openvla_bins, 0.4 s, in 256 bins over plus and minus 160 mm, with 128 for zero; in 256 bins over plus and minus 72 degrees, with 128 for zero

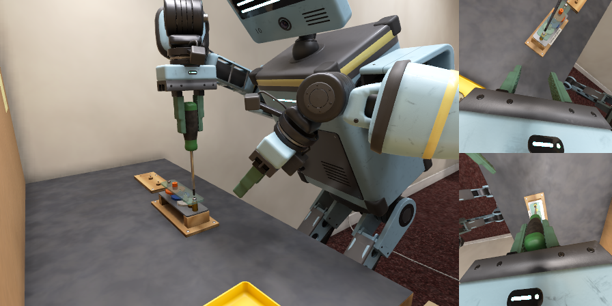R -82 -56 589, 3 97 24, -82 16 -56, 29. L 37 55 528, -50 66 56, 51 -30 81, 56. Base. Camera 322, -2 -97 -25

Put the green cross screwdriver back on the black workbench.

127 111 134 120 151 132 1 110 114 126 137 111 107 129 128 128 128
